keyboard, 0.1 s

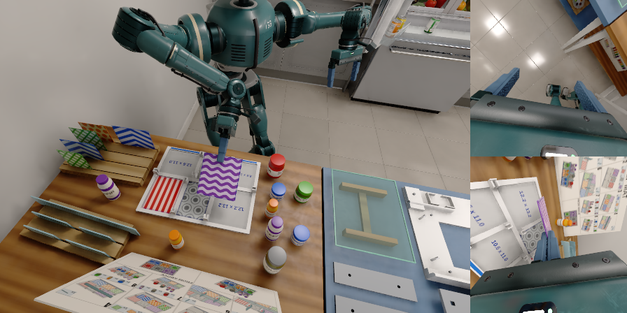R -24 557 433, -16 63 -76, -13 -78 -62, 1. L 445 526 814, 13 95 -27, -90 0 -43, 110. Base. Camera 710, 3 78 62, 100 -3 0

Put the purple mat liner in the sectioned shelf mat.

R> d8 f8 s8 k1 x1
